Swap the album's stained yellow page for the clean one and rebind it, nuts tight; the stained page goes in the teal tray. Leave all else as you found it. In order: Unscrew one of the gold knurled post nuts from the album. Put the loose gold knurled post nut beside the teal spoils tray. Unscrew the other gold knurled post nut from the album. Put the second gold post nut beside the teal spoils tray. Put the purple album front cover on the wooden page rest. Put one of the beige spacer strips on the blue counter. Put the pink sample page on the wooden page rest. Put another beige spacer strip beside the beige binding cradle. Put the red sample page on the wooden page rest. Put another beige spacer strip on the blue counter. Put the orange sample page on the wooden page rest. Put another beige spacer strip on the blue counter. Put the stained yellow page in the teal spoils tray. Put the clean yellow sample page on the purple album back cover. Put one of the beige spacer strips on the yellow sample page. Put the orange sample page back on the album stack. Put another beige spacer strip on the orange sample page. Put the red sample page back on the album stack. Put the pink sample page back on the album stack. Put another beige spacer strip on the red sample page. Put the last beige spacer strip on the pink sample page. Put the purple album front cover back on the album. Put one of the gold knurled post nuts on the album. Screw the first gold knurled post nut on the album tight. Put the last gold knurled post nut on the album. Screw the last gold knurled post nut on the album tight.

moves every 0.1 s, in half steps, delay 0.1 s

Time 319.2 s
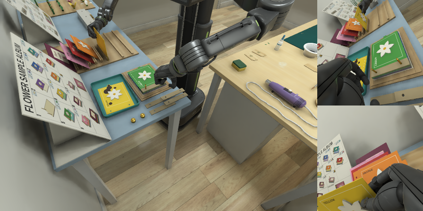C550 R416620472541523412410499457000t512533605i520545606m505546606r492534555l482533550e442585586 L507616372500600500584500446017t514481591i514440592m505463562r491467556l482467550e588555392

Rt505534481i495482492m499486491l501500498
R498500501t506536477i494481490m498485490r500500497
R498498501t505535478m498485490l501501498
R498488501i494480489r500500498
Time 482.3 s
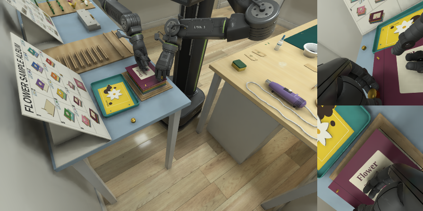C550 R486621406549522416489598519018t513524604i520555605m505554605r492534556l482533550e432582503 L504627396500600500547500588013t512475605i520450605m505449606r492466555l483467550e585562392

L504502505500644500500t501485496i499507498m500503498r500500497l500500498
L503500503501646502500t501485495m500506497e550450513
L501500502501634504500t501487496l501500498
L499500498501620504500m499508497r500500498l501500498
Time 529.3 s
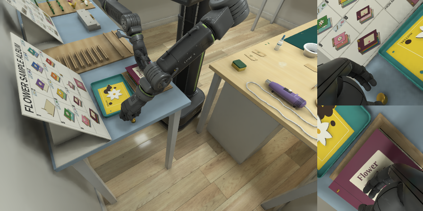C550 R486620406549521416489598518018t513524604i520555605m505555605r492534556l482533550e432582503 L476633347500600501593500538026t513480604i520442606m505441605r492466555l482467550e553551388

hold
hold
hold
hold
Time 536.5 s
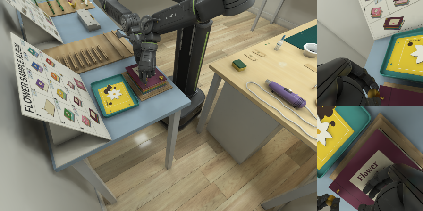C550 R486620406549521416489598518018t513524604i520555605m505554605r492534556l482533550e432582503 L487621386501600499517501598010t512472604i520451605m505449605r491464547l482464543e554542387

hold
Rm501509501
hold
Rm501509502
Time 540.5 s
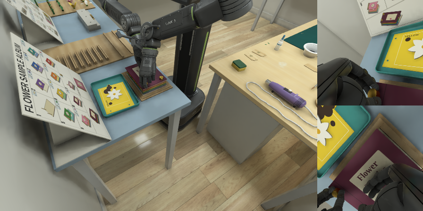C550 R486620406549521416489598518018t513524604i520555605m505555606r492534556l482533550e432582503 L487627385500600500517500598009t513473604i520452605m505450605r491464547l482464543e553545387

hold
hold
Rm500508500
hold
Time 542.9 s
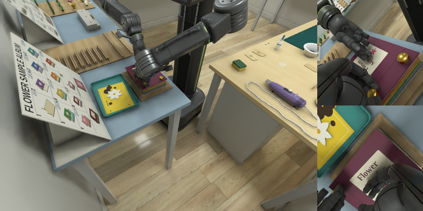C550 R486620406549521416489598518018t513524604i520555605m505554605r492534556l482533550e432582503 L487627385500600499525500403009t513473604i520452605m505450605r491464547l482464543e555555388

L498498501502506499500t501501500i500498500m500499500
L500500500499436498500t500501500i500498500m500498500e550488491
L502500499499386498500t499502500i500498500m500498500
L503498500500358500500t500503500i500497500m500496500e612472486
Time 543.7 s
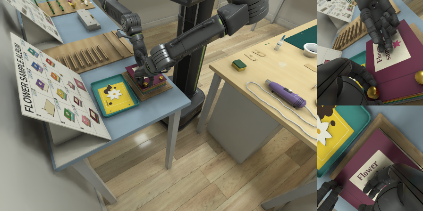C550 R486620406549521416489598518018t513524604i520555605m505554605r492534556l482533550e432582503 L487627385502600499587497451024t514479604i520443605m505443605r492465550l482466546e566548387

L497498505502424506500t499500500r500500503l500500502e487432503
L498498504503442503500i500496501r500500502l500500502e470434505
L501500504501450502500i500498500r500500502e481460503
L501500507502452499500i501500500
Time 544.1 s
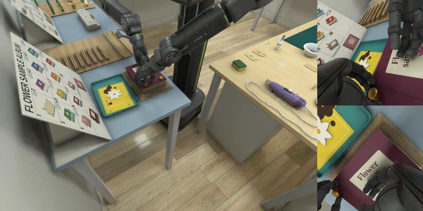C550 R486620406549521416489598518017t513524604i520555605m505554605r492534556l482533550e432582503 L487627385500600500600500497028t513480604i519437605m505441605r492466554l482467549e566535388

Rm500509501 L500500506502444499500t500496500i500501500m500502500
L500502503499416498500t501492499i500504500m500504499r500500499l501500499
L499500496497384500500t501487497i500507499m500506498r500500498l501500498
L498500491496358501500t500504500i500503500m500498500r500500501l500500501e487568498
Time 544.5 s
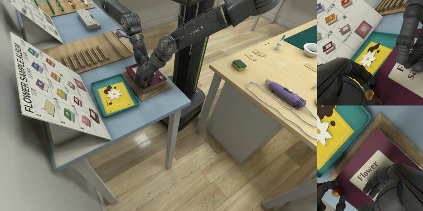C550 R486620406549521416489598518018t513524604i520555605m505554605r492534556l482533550e432582503 L487627387502600502596497527020t513474604i520439605m505444605r492466554l482467549e571541388

L498498491494346502500t499503501m500498501e442550497
L498498494494342502500t499506502i500502501e404532498
L499498498496348501500t500503501i500503501e378502502
L498498501497390500500t500502500i500504500
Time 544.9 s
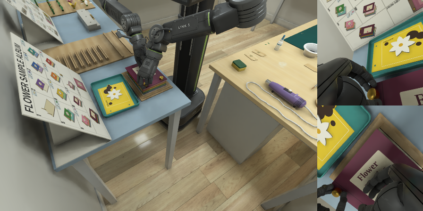C550 R486621406549521416489598518018t513524604i520555605m505554605r492534556l482533550e432582503 L487627385499600502535498594021t513477605i520445605m505443605r492466556l482467550e561550387

L501498502496436498500i500505500e433488505
Li500505500
Rm501509501 Li500505500
Li500506500
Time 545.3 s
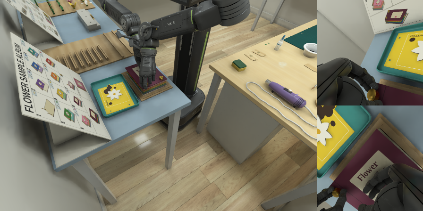C550 R486620406549521416489598518018t513524604i520555605m505555605r492534556l482533550e432582503 L487627385499600500509500600019t513478604i520450606m505442605r492466556l482467550e554549387

Lt500496499i500502499m500502499r500500499
Lt501491498i499504498m500505498r500500498l501500498
Lt501486497i498506497m500507498r500500497
Lt501491498i499505498m500504499l501500498
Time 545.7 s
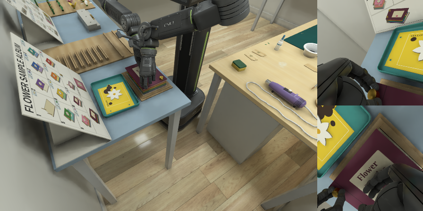C550 R486620406549521416489598518018t513524604i520555605m505555605r492534556l482533550e432582503 L487627385500600500508500600013t513474604i520451605m505446604r492466554l482467549e553549387

Lt500494499i499505498r500500498l501500498
Lt500493498i499506498m500502499r500500498
Rm500508502 L500500500500522500500t500494499i499505499m500501500r500500498l500500498e507488499
L500500500500568500500t500493498m500502500r500500498l500500498
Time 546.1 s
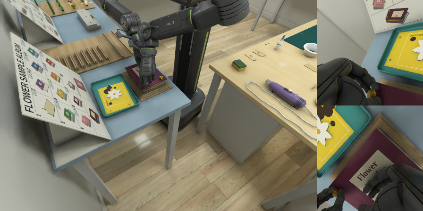C550 R486620406549521416489598518018t513524604i520555605m505555606r492534556l482533550e432582503 L487627385500600500510500599010t513473604i520453605m505447604r492466551l483467547e553548387

L500500503501612502500t500492498i499505499m500503500r500500498l500500498
L503500503500640500500t500491497m500503499r500500498l500500498e609498499
Rm500507500 L504500502500652500500t500489497m500504499r500500498l500499498e610504503
L504502502501656502500t500489496i499504498m500504498r500499498
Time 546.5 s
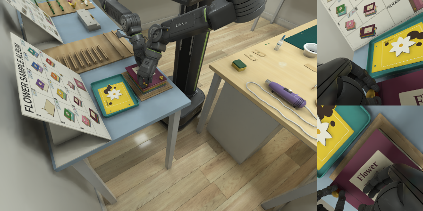C550 R486621406549521416489598518018t513524604i520555605m505555606r492534556l482533550e432582503 L486627386501600501562498579009t513472604i520454605m505448604r492466549l482467544e563546387

L504500502501644504500t500488496i499505498m500506498
L502500499501614507500l500499499
L500498494500584506500t501490497r499499499e460432502
L498498491498564504500
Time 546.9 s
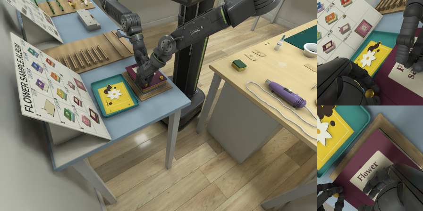C550 R486621406549521416489598518018t513524604i520555605m505554605r492534556l482533550e432582503 L487627387502600501599498510007t512471603i520456604m505447604r492465548l482466543e569539388

L496498493498556504500
Re501504504 L496498495498556504500e527566498
Re503504503 L499498496500578503500e526594499
L500498494501606502500t497488496i499503499r500499500
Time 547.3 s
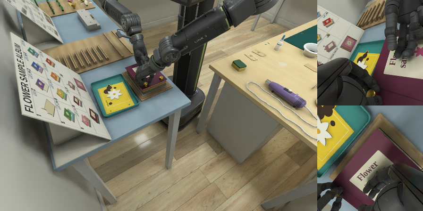C550 R486620406549521416489598518018t513524604i520555605m505554605r492534556l482533550e432582503 L487627386501600500598499483007t515472604i520455605m505449604r491465547l482465543e570541387

L500498497501632502500
L497500497503648503500
Rm501508500 L496500498504656505500e382536506
L496500501505658503500t497490496e356508513
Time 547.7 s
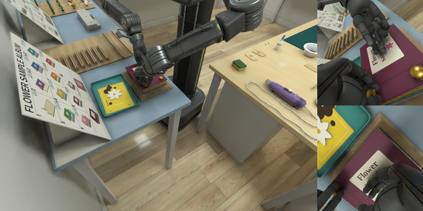C550 R486620406549521416489598518017t513524604i520555605m505554605r492534556l482533550e432582503 L488627385501600499555498416008t515471604i521454605m505448605r491464547l482465543e561555387

L494500500504628502500t498495499i499502500m500503499e370488517
Rm500509501 L493498501503580500500t501500500i500499500m500499500
L494498500500508500500t500501500i500498500
L496500501499438498500t499501500i500498500m500498500
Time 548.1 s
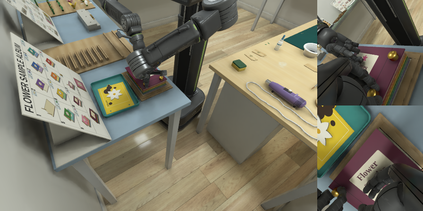C550 R486620406549521416489598518017t513524604i520555605m505554604r492534556l482533550e432582503 L487627385500600501505501400010t516473604i521453605m505447605r491464547l482465543e547554389

Rm500509502 L498500501499386498500t498502500i500498500m500498500e592480485
Rm500510502 L498500501500356500500t499503500i500497500m500496500
L498500501501346502500t498507500i500488500m500495500r500500502l500501503
L498500501500344503500t498505500i500487500m500497500r500502505l500501502
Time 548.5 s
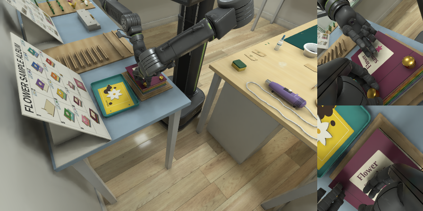C550 R486620406549521416489598518018t513524604i520555605m505555605r492534556l482533550e432582503 L487627385502600499559498419015t515476604i521451605m505444605r491464547l482465543e557551387

L497498503501364504500i500487500m500498501r500501503l500501505
L497498505502396506500i498490500r500502503l500501503
L495498507502424506500m500498501r500502503
L498498504501442504500i499499501l501500501e470430505
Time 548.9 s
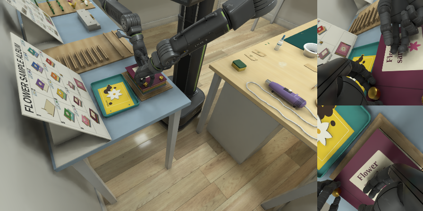C550 R486620406549521416489598518018t513524604i520555605m505555605r492534556l482533550e432582503 L487627385501600500597499478028t513480604i520437604m505442605r491466552l481467547e569543387

L501500504501450502500i500504501r500500502l501500501e477454504
L501500507503452500500i501503500m500500501r500499502l501500502
L501502507502444499500i501505500m500501500l500500502
L501502504500416497500t500496500i500501500m500502500
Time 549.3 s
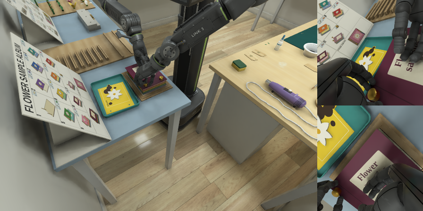C550 R486620406549521416489598518018t513524604i520555605m505555605r492534556l482533550e432582503 L487627386501600501600499510027t513480604i520439605m505442605r491466555l482467549e568537388

L500500497497384500500t501491499i500503500m500504499r500500498l500500499
L499500493496358501500t501487497i499505499m500506498l501500498e487568498
L497498490494346502500t500500501i500502500m500501500r500500501l500500501
L498498494495342504500t499501501i500502501m500499501e407534498
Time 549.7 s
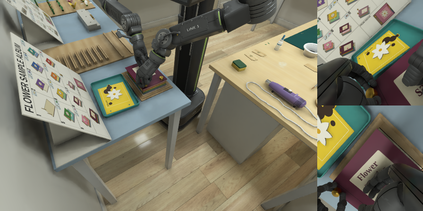C550 R486620406549521416489598518018t513524604i520555605m505555605r492534556l482533550e432582503 L487627386502600502571498570015t514472603i520445604m505445604r492466554l482467549e569549387

L499498498496348501500t499505501i500501501m500498501e376506503
Rm501508501 L500498500497388500500i500503500e396490504
L501500502496436498500i500504500
Li500504500
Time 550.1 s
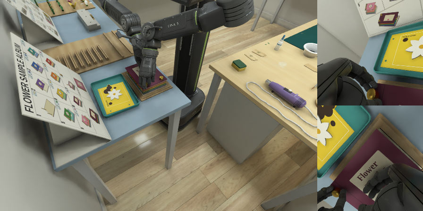C550 R486621406549521416489598518018t513524604i520555605m505554605r492534556l482533550e432582503 L486627385499600501512499599019t512477604i520447605m505443605r491466556l482467550e555549387

Li500504500
Li500504500
Lt500498500i500501500m500501500
Rm500508501 Lt501493499i499502499m500503499r500500498l501500499
Lt501489497i499504498m500505498l501500498
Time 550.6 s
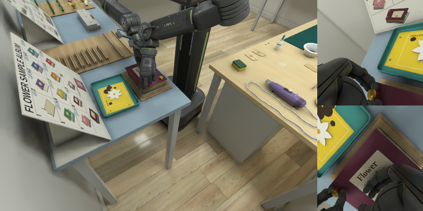C550 R486621406549521416489598518018t513524604i520555605m506554605r492534556l482533550e432582503 L487627385499600500508500600017t513477604i520450605m505443605r491466556l482467550e553549387

Lt501490497r500500497
Lt500495499m500502500l501500498
L500498500500522500500t500495499r500500498l501500498e507486499
L500498500500566500500t500494498i499504499m500502500r500500498
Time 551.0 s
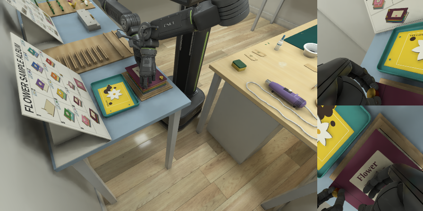C550 R486621406549521416489598518018t513524604i520555605m505554605r492534556l482533550e432582503 L487627386500600500508500600011t513472604i520451605m505446604r492466553l482467548e553549388

Rm500508500 L501500502502612499500t500493498i499505499m500503499r500500498l500500498
L501500502500640500500t500491498r500500498l500500498e609496499
L504500502500652500500t500490497m500503499r500500498e610504503
L504500502501654502500t500489497i499505499m499504499r500500498l500500498
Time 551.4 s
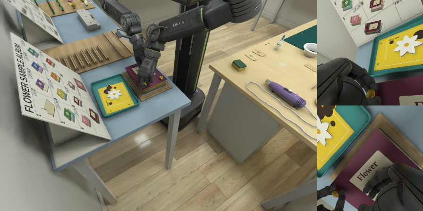C550 R486620406549521416489598518017t513524604i520555605m505553604r492534556l482533550e432582503 L486627386501600501562498579010t514472604i519452605m506447604r492467551l482467545e567547387

Rm500510502 L504500502501644504500i499505498r500499498e522448505
L502500499501616507500i499506498m500505498l500499499e481430503
L500500494500586506500t499490497m500507498r500499499l500499499e463434503
L498498491498564504500
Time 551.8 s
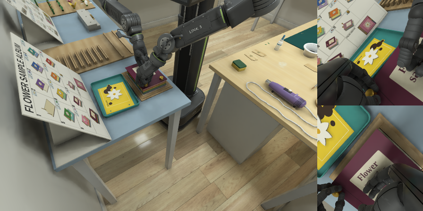C550 R486620406549521416489598518018t513524604i520555605m505555605r492534556l482533550e432582503 L487627387502600501598497521006t514470604i519454604m504447604r492466549l482467544e570541388

L496498493498556504500
L495498494498556504500i500503499r500499499l500499499e529568497
Re501502504 L498500494500576503500t496490496m500505498e526594499
L500498494501606502500
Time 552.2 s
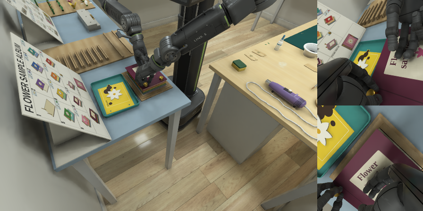C550 R486620406549521416489598518018t513524604i520555605m505555605r492534556l482533550e432582503 L487627386501600500598499482006t517470604i520454604m505449604r492465548l482465543e571545387

L499498496501632502500t493490496r499499499
L497500497504648505500
L496500498505656503500e383536508
Rm500508501 L494500500505658503500t494491497e357508514
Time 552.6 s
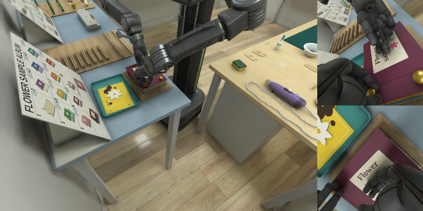C550 R486620406549521416489598518018t513524604i520555605m505555605r492534556l482533550e432582503 L488627385502600499571498430007t516470604i520453605m505448605r491464547l482465542e566554387

L493498501504628502500t497496499i499502500m500502499e370488517
L493498501501580502500t501500500i500499500m500500501
L494498502500508500500t500501500i500498500m500499500
L496500501499438498500t499501500i500498500m500498500e549484493
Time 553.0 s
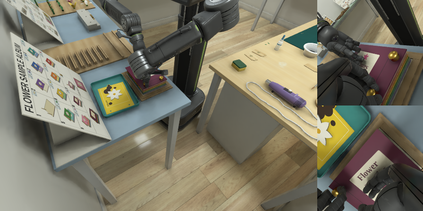C550 R486620406549521416489598518018t513524604i520555605m505555605r492534556l482533550e432582503 L488627385500600500507501400008t517471604i520453605m505448605r491464547l482465542e547554389

Rm501508501 L498500501499384498500t498502500i500498500m500497500
L498498501500356500500t499503500i500497500m500496500e612472486
L498498501501346502500t497507500i500490500m500493500r500500501l500500501
Rm500507500 L498500501501346502500i500489500m501493500r500502505l501502504
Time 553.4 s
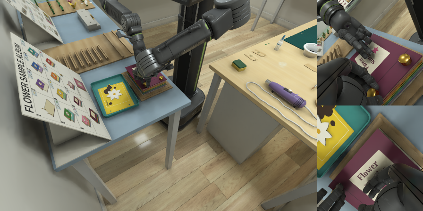C550 R486620406549521416489598518018t513524604i520555605m505555606r492534556l482533550e432582503 L487627385501600499550498413013t516473604i521451605m505445605r491464547l482465542e558551387

L497500503501364504500i500489501m501493501r500501504l500501503
L497498505502394506500t498502500i499491501r500501506l501501505
L497498505502424506500e487436503
L498500504503440503500i499495501m500498501r500501504l501501503e474442504
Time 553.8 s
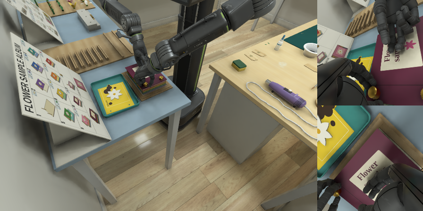C550 R486620406549521416489598518017t513524604i520555605m505554605r492534556l482533550e432582503 L487627385502600499596498472027t514479604i520441605m506438605r491465552l482467546e569542387

L500500506501448502500i499498501e484462503
Rm500509502 L501500507501452502500i500503500m500503500l500500501
L498502507501446502500i501504500m500504500
L500502503500418500500t500496499i501502499m500502499
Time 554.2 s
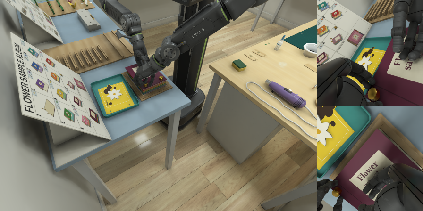C550 R486620406549521416489598518018t513524604i520555605m505554605r492534556l482533550e432582503 L487627386501600501600499506029t513480604i519438605m506438605r491466555l482467550e569538388

Rm501508501e500506506 L500500497499384498500t501490498i500503499m500503499r500500498l500500498e523580499
L499500493497358500500t501487497i499504499m499505499l501500498
L498498491494346502500t500494499i499502500m499503500r500500497l501500498e442552497
L496498495494342502500t500495499i500502500m500503500l501500498e404534498
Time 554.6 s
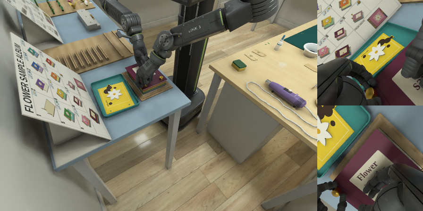C550 R486620406549521416489598518018t513524604i520555605m506555606r492534556l482533550e432582503 L487627386502600502585497553017t513472602i520443604m505442604r491466554l482467548e572547387

Rm500508501 L496498498496348501500t500494499r500500498e375498501
L497498500496388501500t501492498i500502500m500503499r500500498l500500498
Lt502492498i500502500m500503499r500500498l500500498
Lt502491497i500502500m500503499r500500498
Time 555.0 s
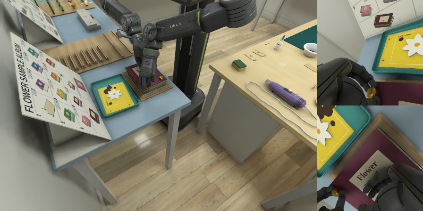C550 R486621406549521416489598518018t513524604i520555605m506555606r492534556l482533550e432582503 L487627386500600502520498598013t512471603i519446604m505445604r491467552l482467546e557550387

Li500502500m500503500r500499498l500499498
Rm500508500 L499498498499496498500r500499498
L499498498r500499498
Lt502490497i500502500m500503499l500499499
